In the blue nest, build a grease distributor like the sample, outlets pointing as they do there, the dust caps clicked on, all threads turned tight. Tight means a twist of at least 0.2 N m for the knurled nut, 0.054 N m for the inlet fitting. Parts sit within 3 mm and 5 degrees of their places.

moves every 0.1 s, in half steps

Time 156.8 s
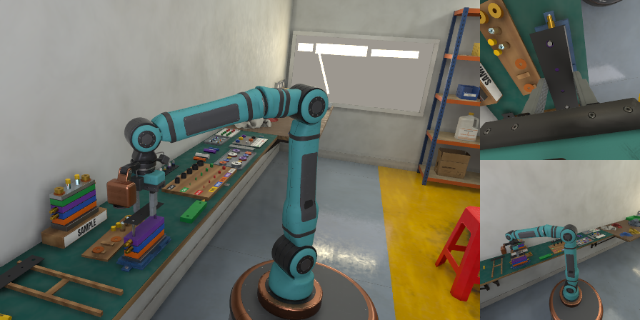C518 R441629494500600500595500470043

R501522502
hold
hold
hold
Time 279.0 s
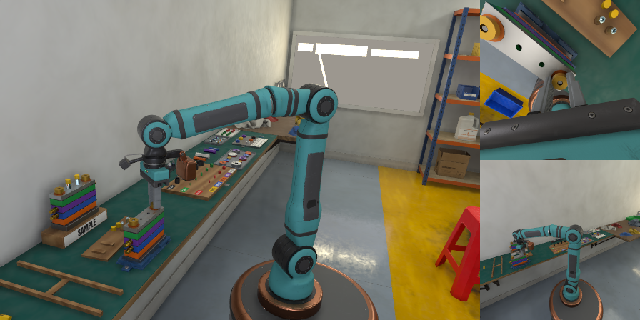C518 R445630508499600500442500581023

R502498501500500500510
R502498501500500500509
hold
R502498501500472500500
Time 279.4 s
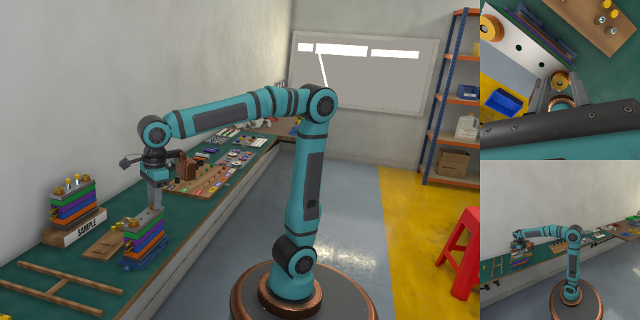C518 R445630508500600500441500581032

R502498501500428500500
R502498501500390500500
R501498501500372500500
R503498500500368500500
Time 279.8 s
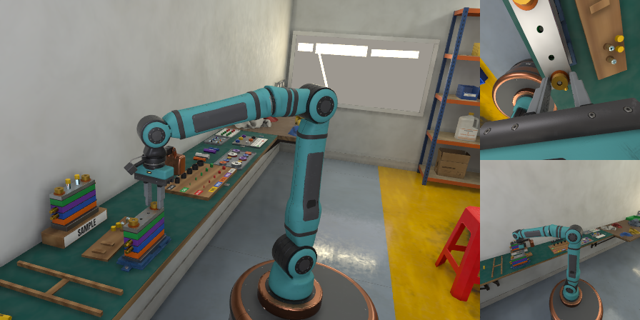C518 R445630508500600500405500531032

R503498501500368500500
R502498502500368500500
R502498502500368502500
R502498502500368502500
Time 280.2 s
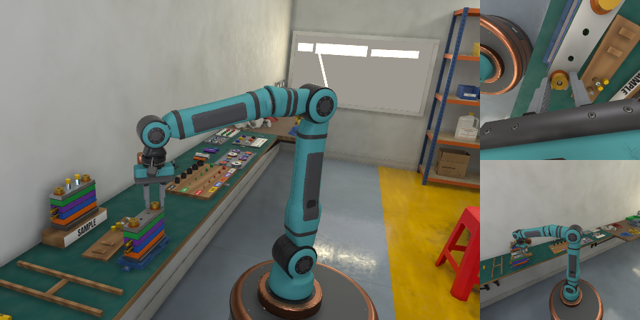C518 R445630508500600500412500453032

R502498501499368502500
R502498501500368500500
R501498501500368500500
R501496502500368500500
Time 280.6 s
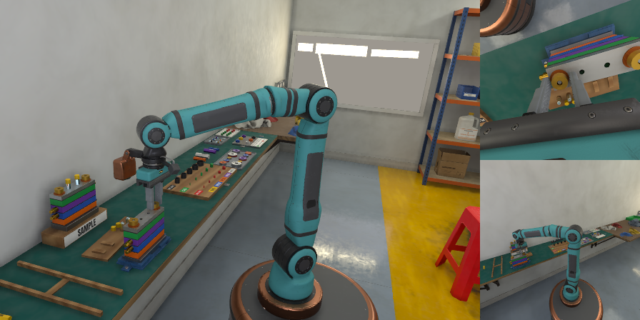C518 R445630508500600500463500407032

R503496501498368501500
R502496502498368500500
R502498502498368500500
R502498502500368502500
